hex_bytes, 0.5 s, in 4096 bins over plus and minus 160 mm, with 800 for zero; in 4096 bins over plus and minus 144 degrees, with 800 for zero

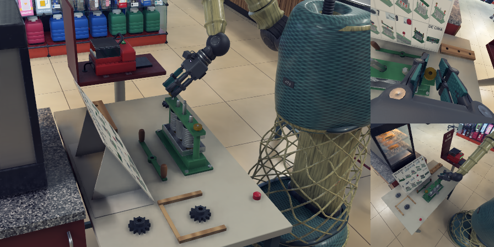R -20 763 1527, -70 67 -23, -31 0 95, 27. Base. Camera 969, 2 51 86, 100 -4 0

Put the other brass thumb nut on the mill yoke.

792805865800800800DE8800800800
